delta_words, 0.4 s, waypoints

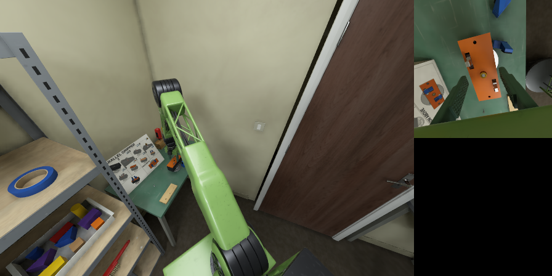R -291 894 844, 0 100 0, 93 0 -36, 65. Base. Camera 1002, 0 61 79, 100 0 0

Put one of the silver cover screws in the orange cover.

R left 50 up 33 near 7 tipaway 1 ccw 20 close 22 B500500500
